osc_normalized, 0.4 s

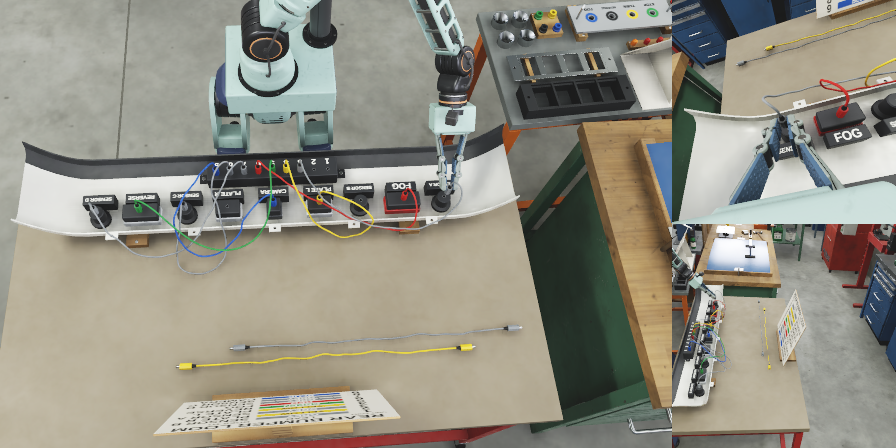R 335 418 103, 70 0 -71, 0 -100 0, 14. Base. Camera 1012 35 1397, -41 7 -91, 7 100 5

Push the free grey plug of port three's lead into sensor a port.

[0.007, -0.017, -0.041, 0.000, 0.000, 0.000, 1.00, 0.000, 0.000, 0.000]
